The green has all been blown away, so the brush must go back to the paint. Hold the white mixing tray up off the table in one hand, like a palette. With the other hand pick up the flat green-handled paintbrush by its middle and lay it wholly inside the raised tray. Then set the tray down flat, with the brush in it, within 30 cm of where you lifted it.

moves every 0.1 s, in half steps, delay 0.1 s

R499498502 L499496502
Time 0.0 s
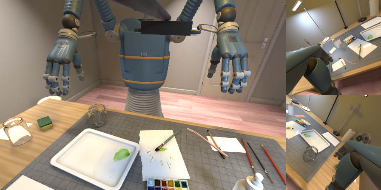C527 R412567412500600500495500400154t526483696i537667699m507668700r478668694e413422521 L593556404500600500505500600154t526517696i537333698m507332700r478331694e603419521

Li499500500m500503500
Li496500500m500531498r500517502
R499496502 Li493500499m501569477r500566490
Li492500499m503585440r502593454
Li494500499m503560433r504578417
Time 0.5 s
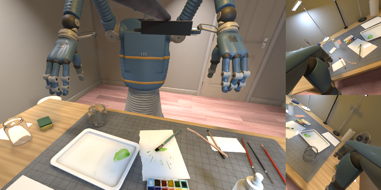C527 R412567412500600500495500400154t526483696i537667699m507668700r478668694e413422521 L593556404500600501505499600131t526517696i531334698m508388686r478380690e603419521

Lm503525453r504535427
Lm501506482
Lm500502490
Lm500500493
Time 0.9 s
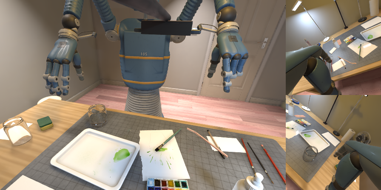C527 R412567412500600500495500400154t526483696i537667699m507668700r478668694e413422521 L593556404500600500505500600110t527518696i527334697m511430627r482436609e603418521

Rt500501500i500499500m500499500r500499500 Lt500499500i499502501m500500495
R499496502501502498500t500509502i500491501m500491500r500491500 L497498501t500491502i499518503
R501496498501504496500t500511502m500488500r500488500 L492500497t500486502i500520502
R501498492503510491500i500493501m500495500r500495500 L484502492499500502500t500486501
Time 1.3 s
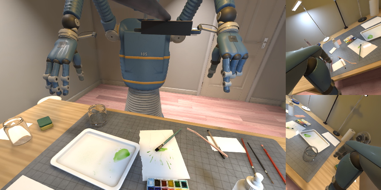C527 R412567412500600500494500400153t526486697i537663699m507665700r478666694e413422521 L593556404500600500505500600106t526516697i526339699m511430620r482436607e603419520

R499498483504516487500t500504500i500497500m500496500r500496500 L475504485499502502500i500509499
R499500477506522481500t500504501i500496501m500499500 L465508478499502504500t500496500i500512500
R501498471508528475500t500500499i500499500m500497500 L457512471499504504500i500513500
R502500469507532473500t500505501i500497501 L446516465498504506500t500497498i500513500
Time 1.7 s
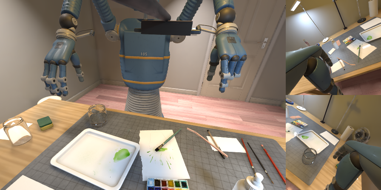C527 R412567409508600503486504401136t527495698i537655700m507657700r478657694e412424519 L590557402499600500506500600079t527500700i527360699m511430620r482436607e602420518

R500498468507532473500t500497499i500502499m500499500 L439518461496504505500t500490499i500512499
R500500468507532473500t500498500i500501500 L434520457496502507500t500488500i501512493
R500500468507532473500i500501499 L433520454496502507500t500488500i502512486
R500500468507532473500 L431520454496504507500t500487500i503512481
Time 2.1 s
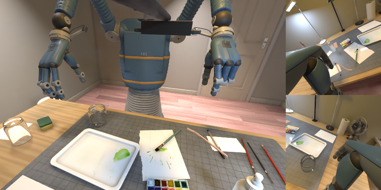C527 R414568402528596506466516407136t526494698i537656700m507656700r478656694e410429513 L578562393495600500508501600060t527491698i527380695m511430620r482436607e598426508

R501500471509532473500 L433522454497504508500t500488500i503510486
R501500471510534472500 L433522454497504508500t500489499i502510493
R503500472508534471500 L434520452495504509500t501490494i501509499
R504500470507534473500 L434520452496504507500t502488487i502512500
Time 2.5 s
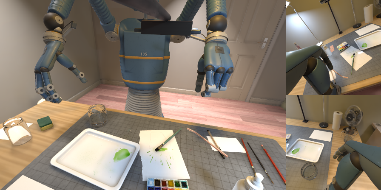C527 R415568397543590505454527416136t526494698i537655699m507656700r478656694e410432510 L567566386492600500510501599041t527477698i531392678m511430620r482436607e595430502

R503502472507532473500 L433520454496504507500t502488480i500505500
R503502472509532473500 L433522454496504507500t501489484i500505500
R503502472509532473500 L433522454495504509500t500491491i500503500
R503502472507532473500 L433522454495504509500t500492498
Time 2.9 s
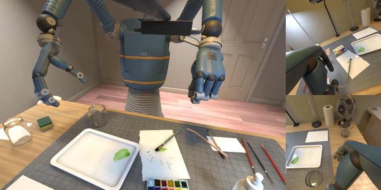C527 R416568391560580499443543430136t526494698i537655699m507656700r478656694e408438504 L553570375488599499513503599018t529460677i532402679m511430620r482436607e590440492

R505502472507532473500 L433520454495502509500t500493500
R505502474508534471500 L433520454495502509500t500494500
R505500472510534472500 L433520454495502509500t501494500
R505502472509532473500 L434522452495504509500
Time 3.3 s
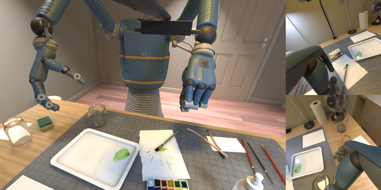C527 R418569385571570491439555443136t527494698i537655699m507656700r478656694e407441502 L543574368484599498515504599009t529452676i532404679m511430619r482436607e587446487

R507502473509532473500 L436522453494504506500t500496500
R508504475509532473500 L436522453494504506500t500500499i500502499r500500499
R508502475510534472500 L433520454495504509500t500497498i501505498m500500497r500500496
R508502475508532471500 L433520454495502509500t500499499i500501499m500499500r500500499
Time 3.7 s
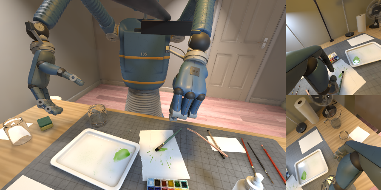C527 R419569379580556478440570462136t527494698i537655699m507656700r478656694e405447498 L529579358480598498518506598004t530448676i532405678m511430619r482435606e582459478

R509502473508532471500 L436520453495502509500t500496499i500502499m500500498r500500498
R509502473509532473500 L436522453493502508500t500499501i500497501m500500502r500500502
R511502474509532473500 L436522453493504508500t500500501i500498501
R513502475509532473500 L436522453495504509500
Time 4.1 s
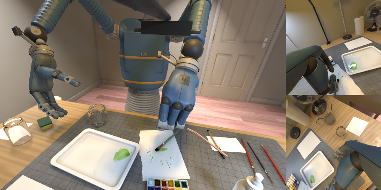C527 R420569374583545467447581476136t527494698i537655699m507656700r478656694e403450496 L518583350476597497520507598001t530445675i533406677m511430618r482436605e578468474

R513500475510532472500 L436522453495504509500
R512502477510532472500 L435522455495502509500
R512502477510534472500 L437524455493502508500
R513502475509534473500 L443530462
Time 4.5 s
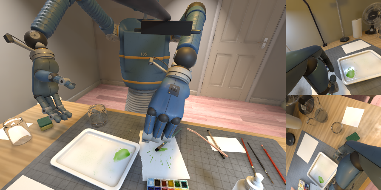C527 R422570368582533453458590491136t527494698i537655699m507656700r478656694e403454494 L506587341472596498522509597002t530446676i533404678m511430620r482435606e571483468

R513502475509532473500 L458540469494500506500
R512512477508528475500 L472544482
R511526480507524479500 L487544494
R508534488505518485500 L496534501
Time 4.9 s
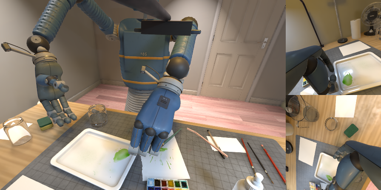C527 R424571362575523439473596503136t527494698i537655699m507656700r478656694e402457492 L497594335470595497523510597002t530446676i533404678m511430620r482435606e564500466

R503536497 L501522504
R501526503 L503510505497500501500
R501512504 L504502508
hold
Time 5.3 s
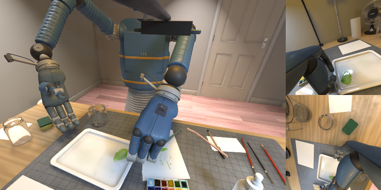C527 R424577360572519433481598507136t527494698i537655699m507656700r478656694e400462490 L496600334469595495523512597002t530446676i533404678m511430620r482435606e563505466

hold
hold
hold
hold
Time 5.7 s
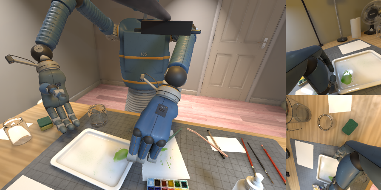C527 R424578360572520433480598508136t527494698i537655699m507656700r478656694e400462490 L496600334469595495523512597002t530446676i533404678m511430620r482435606e563505466

R503494505
R504492506
hold
hold
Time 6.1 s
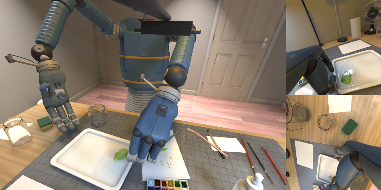C527 R425577360572520433480598508136t527494698i537655699m507656700r478656694e400461490 L496600334469595495523512597002t530446676i533404678m511430620r482435606e563505466

hold
R502500501 L504506508
R502504501 L504514508
R502512501 L504524508
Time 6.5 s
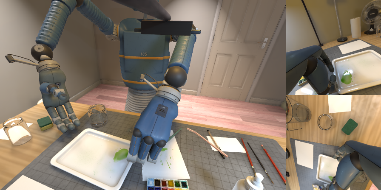C527 R425578360572520433480598508136t527494698i537655699m507656700r478656694e400462490 L496602334469595495523512597002t530446676i533404678m511430620r482435606e563506465

R502518501 L502524507
R502520501 L502524507
R502518501 L503522510
R501514503 L506520508
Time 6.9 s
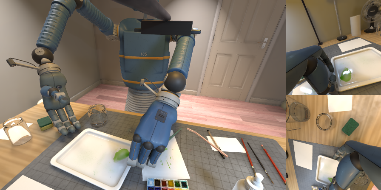C527 R425581360572520433480598508136t527494698i537655699m507656700r478656694e400464489 L496606334469595495523512597002t530445675i533404678m511430620r482435606e563510465

R501512503 L505524510
L505526510
L503528510t498502503
L503530510t497503504
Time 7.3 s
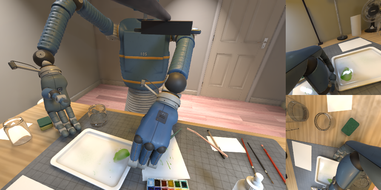C527 R425583360572519433480598507136t527494698i537655699m507656700r478656694e399466488 L497606333468595495523512597000t531443673i533404678m511430620r482435606e562513465

L502530511t497504504
L502530511t497505505
L502530513t496506505
hold
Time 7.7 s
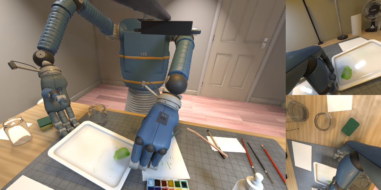C527 R425584360572520433480598508136t527494698i537655699m507656700r478656694e399467488 L498608333468595496523512597000t531443674i533404678m511430620r482435606e562516466

Lt496507506
Lt496508506
L499524515
Lt497509505
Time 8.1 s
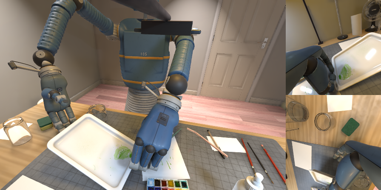C527 R425584360572520433480598508136t527494698i537655699m507656700r478656694e399466488 L498608333468595495522512597000t529443675i533404678m511430620r482435606e562516466

Lt497509505
hold
Lt498510505
R503496499
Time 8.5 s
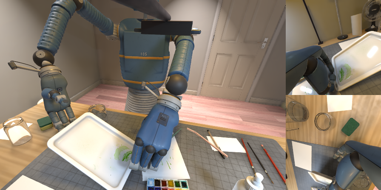C527 R425584360572520433480598508136t527494698i537655699m507656700r478656694e399466488 L498608333469595495522512597000t529444675i533404678m511430620r482435606e562516466

R511498493 Lt498511506
R520498484 L499522516
R537502470
R553504455 L498522518t497511505
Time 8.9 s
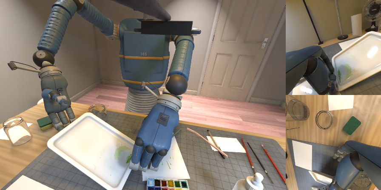C527 R428584357572520433480598508136t527494698i537655699m507656700r478656694e402468486 L498608332469595495522512597001t530444676i533404678m511430620r482435606e562516466

R569504441e574562455 L498522518t497511505
R577502433 Lt497512505
R574502436
R564500448
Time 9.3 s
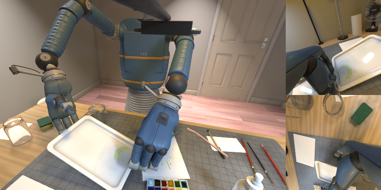C527 R440585346572520434480598508135t527494698i537655699m507654700r478656694e414476480 L498607332468595495522512597002t530445676i533404678m511430620r482435606e562515466

R546500463 L498522518
R531500477m500503500 L495520520t497512505
R516500489 L494514519
L493508521
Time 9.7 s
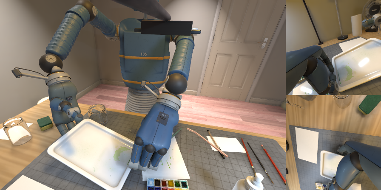C527 R446585340572521434480598508135t527494698i537655699m507653700r478656694e419480478 L497607332469595495522512597002t530445676i533404678m511430620r482435606e562515466

Rm500504499 L494500519t497512505
Rm500505499 L499488516t498512505
R503498503 L516470514
Rm500506500 L536454512t500506502
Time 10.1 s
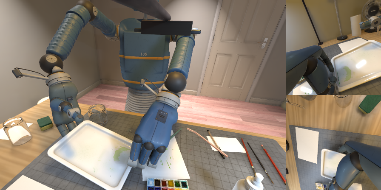C527 R446585340572521434480598509135t527494698i537655699m507653700r478656694e420480478 L497605334469595496523512597011t527454680i533404678m511430620r482435606e563510465

Ri500500501 L559444507t501500500
Rm500506500 L568448506t502491496
Rm500506499 L559464505t502490496
Ri500498500 L542480506
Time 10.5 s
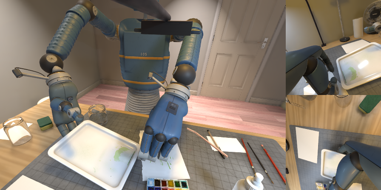C527 R446584340572521434480598508136t527494698i537657700m507655700r478656694e420480478 L507597334469595494522513597006t529449677i533404678m511430620r482435606e573499465

L521488505
Ri500498500 L511494506
hold
hold
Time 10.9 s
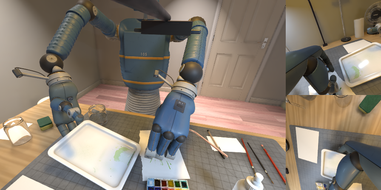C527 R446584340572521434480598508136t527494698i537655700m507655700r478656694e420480478 L510596334468595495523513597003t529447676i533404678m511430620r482435606e575498465

Ri500501500m500501500r500498500
Rt502514500r500486501
Rt504532503
Rt502528503i500499500r500499500
Rt503532499i500491501r500505499
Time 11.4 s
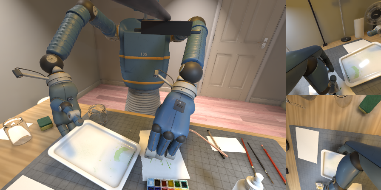C527 R446585340572521434480598508109t530520701i537656700m507653700r478647694e420480478 L510596334469595495523512597003t529447676i533404678m511430620r482435606e575498465

Rt504536495i500485502
Rt505535493i500493500m500489499r500489500
Rt505534490i500485502m499485500
Rt505532487i501485501r500489500
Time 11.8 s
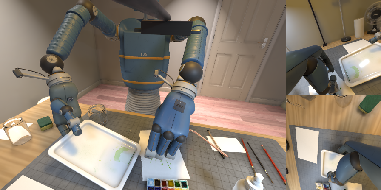C527 R447586340572520434480598508057t535562694i537644701m507644699r478644694e420480478 L510596334469595495523512597003t529447676i533404678m511430620r482435606e575498465

Rt505531485i501485501m500493500r500489499
Rt505529482i500486500m500496499r500494500
Rt505527479i500489499r500499500
Rt505525478r500503500
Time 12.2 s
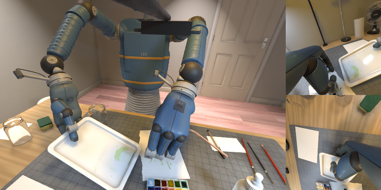C527 R447585340572520433480598508006t541601673i538629702m507637699r478635694e419480478 L510596334469595495523512597003t529447676i533404678m511430620r482435606e575497465

Rt504522476m500499500r500504500
Rt503521475 Lt500502499i499497500
Rt502519477m500498500 L503496510501496498500
Rt500516483m500495500r500499501 L506496513501492498500t500502500
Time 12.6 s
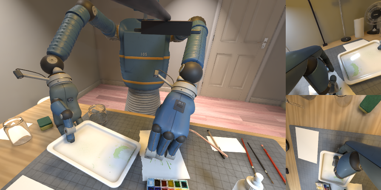C527 R446585340572520433480598508000t544616658i538634701m507637699r478640693e419480478 L510596334469595495522512597006t529448676i532402678m511430620r482435606e575497466

R504486506t498511487i499488500m500492499r500498501 L511496518503484497500
R508480507t496509490i499484500m500491498 L517498525504476495500
R516470510497496497500 L523500533507468492500
R521466513495490496500 L528500537508462488500
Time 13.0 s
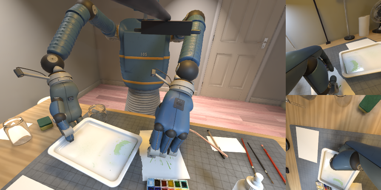C527 R447583340572520434480598507000t546618655i537636701m506634698r478638694e419478479 L512597338471595493510510599007t529449676i532401678m511430620r482435606e569486468

R519472513493486496500 L531498538509460486500
R516480510493482496500 L532498536509458486500
R513490506494482494500 L535498535509456486500
R515492507494480494500 L535498535510456484500
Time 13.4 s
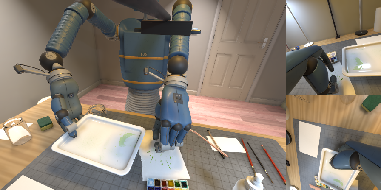C527 R451580342579516441482598502000t545618655i537637701m506633698r478638694e417479479 L518598344478597492485505599007t529449676i532401678m511430620r482435606e549476475

R513492506492482493500 L532498536510456484500
R512492508491482495500 L530496537510458484500e402534528
R513492506491484495500 L528496537509458486500e442530514
R513492506493484496500 L530498536509458486500e477528501
